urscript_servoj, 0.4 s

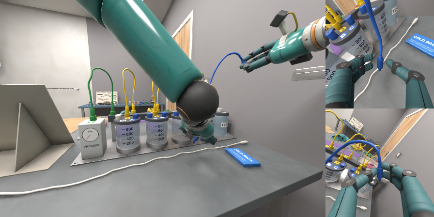R joints 132 68 -133 110 -24 -34 -162, 647 -161 338, 91 41 -10, 38 -67 64, 7, tips 0 -12 144, 12 11 146, -12 12 146. L joints 120 25 -124 99 37 -55 -166, 593 -6 91, 82 -8 -57, -33 -88 -35, 29, tips 0 24 145, 12 -22 146, -12 -22 146. Torso joints 477. Base. Camera 198 22 240, 96 24 -14, 24 -97 0
servoj([2.3064, 1.1920, -2.3166, 1.9197, -0.4139, -0.5988, -2.8261]) # right
rq_move(241) # right
set_thumb([0.000, -0.012, 0.144]) # right
set_index([0.012, 0.011, 0.146]) # right
set_middle([-0.012, 0.012, 0.146]) # right
servoj([2.0926, 0.4284, -2.1659, 1.7281, 0.6467, -0.9670, -2.8904]) # left
rq_move(197) # left
set_thumb([0.000, 0.024, 0.145]) # left
set_index([0.012, -0.022, 0.146]) # left
set_middle([-0.012, -0.022, 0.146]) # left
set_torso([0.477])
set_base([0.000, 0.000, 0.0000])

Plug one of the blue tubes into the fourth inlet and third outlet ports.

servoj([2.3055, 1.1918, -2.3159, 1.9190, -0.4146, -0.5985, -2.8250]) # right
rq_move(255) # right
set_thumb([0.000, 0.014, 0.129]) # right
set_index([0.012, -0.010, 0.136]) # right
set_middle([-0.012, -0.010, 0.135]) # right
servoj([2.0847, 0.4247, -2.1670, 1.7120, 0.6441, -0.9583, -2.8940]) # left
rq_move(200) # left
set_thumb([0.000, 0.023, 0.146]) # left
set_index([0.012, -0.023, 0.147]) # left
set_middle([-0.012, -0.023, 0.147]) # left
